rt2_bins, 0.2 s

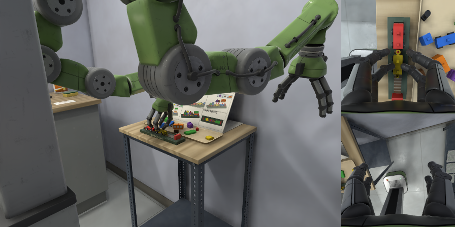R 591 -288 205, 14 9 -99, -19 -97 -12, 126, tips 18 -74 147, 18 74 147, -18 74 147, -18 -74 147. L 468 243 45, -2 31 -95, 100 0 -2, 34, tips 18 25 147, 18 -25 147, -18 -14 145, -18 14 144. Base. Camera -179 -492 389, 67 68 -28, 70 -71 -4

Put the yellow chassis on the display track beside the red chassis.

0 128 128 128 128 128 128 0 128 128 128 128 128 128 128 128 128 128 128 128 128 128 128 128 128 128 186 128 128 128 128 128 128 128 111 132 128 144 131 128 128 128
